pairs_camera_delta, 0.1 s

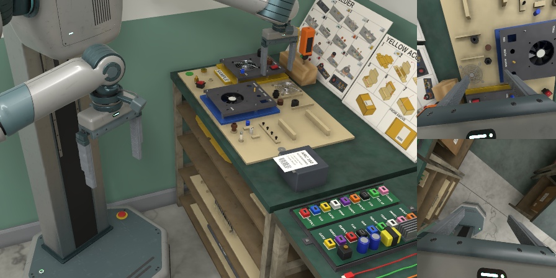R -214 64 1186, -1 82 57, -64 43 -63, 128. L 263 -269 2001, -1 83 56, -93 20 -32, 104. Base. Camera 1027, 1 -82 -57

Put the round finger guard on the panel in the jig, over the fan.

R: position x=+0 y=+0 z=+0 | L: position x=+39 y=-23 z=+22 rotation rx=+0.1 ry=+0.1 rz=-0.2
